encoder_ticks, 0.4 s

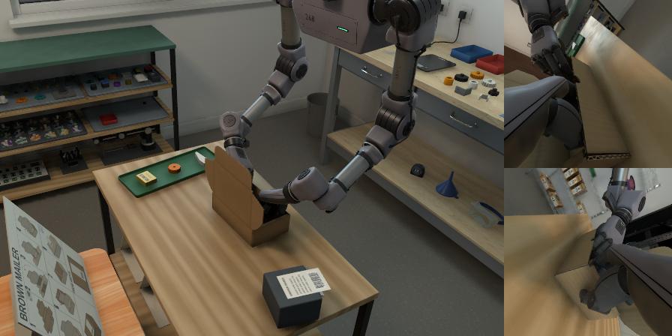R joints -23 6 79 -104 52 38, 292 -113 820, 48 17 -86, 1 98 20, 15, tips 16 38 122, 23 70 125, 5 67 125, -12 41 60, -27 38 54. L joints -18 -4 79 -132 54 55, 295 39 797, 33 -6 -94, 0 100 -6, 24, tips 15 -31 122, 23 -75 124, 5 -67 123, -11 -41 63, -27 -38 57. Torso joints 624. Base. Camera 1105 878 1742, -56 -63 -54, -77 64 4
1792,2120,2952,869,2637,2479,15,16,38,122,23,70,125,5,67,125,-12,41,60,-27,38,54,1847,2005,2949,546,2666,2679,24,15,-31,122,23,-75,124,5,-67,123,-11,-41,63,-27,-38,57,624,0,0,2048

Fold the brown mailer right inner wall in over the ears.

1800,2115,2937,870,2634,2469,0,18,58,114,22,58,122,5,53,120,-12,42,59,-27,39,53,1854,2010,2926,552,2649,2661,30,15,-26,123,23,-72,125,5,-72,124,-11,-42,58,-27,-38,54,623,0,0,2048
